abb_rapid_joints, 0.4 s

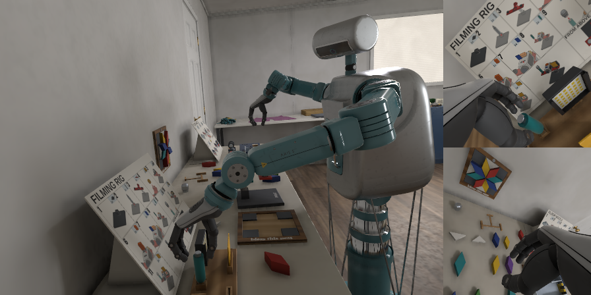R joints 119 63 -91 139 74 -106 105, 408 -278 286, 0 0 -100, 82 -57 0, 31, tips 15 24 124, 24 69 126, 7 70 125. L joints 87 66 -94 64 92 -38 0, 588 535 98, 0 0 -100, -100 -4 0, 42, tips 15 -19 124, 24 -75 126, 7 -75 125. Torso joints 292. Base. Camera 454 1118 454, 10 -98 -19, -99 -8 -8
T_ROB_R: MoveAbsJ [119.2,62.6,-91.1,138.7,74.0,-106.0,104.9], vmax, fine, tool0;
T_ROB_R: g_MoveTo 30.9;
T_ROB_R: Set_thumb [15.1,23.8,124.1];
T_ROB_R: Set_index [23.8,69.3,125.7];
T_ROB_R: Set_middle [6.6,70.1,125.4];
T_ROB_L: MoveAbsJ [87.4,66.2,-94.5,64.1,92.1,-38.4,0.0], vmax, fine, tool0;
T_ROB_L: g_MoveTo 41.8;
T_ROB_L: Set_thumb [14.9,-18.6,124.3];
T_ROB_L: Set_index [24.3,-75.4,125.5];
T_ROB_L: Set_middle [6.5,-75.4,124.9];
Set_torso [292.1];
Set_base [0.0,0.0,0.0];

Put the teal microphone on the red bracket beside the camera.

T_ROB_R: g_MoveTo 31.2;
T_ROB_R: Set_thumb [14.4,23.8,124.1];
T_ROB_R: Set_index [23.8,69.3,125.6];
T_ROB_R: Set_middle [6.6,70.2,125.4];
T_ROB_L: MoveAbsJ [85.2,65.4,-94.3,62.8,92.8,-36.3,-0.8], vmax, fine, tool0;
T_ROB_L: g_MoveTo 42.0;
T_ROB_L: Set_thumb [15.0,-18.4,124.3];
T_ROB_L: Set_index [24.3,-75.5,125.5];
Set_base [-0.1,0.0,0.0];
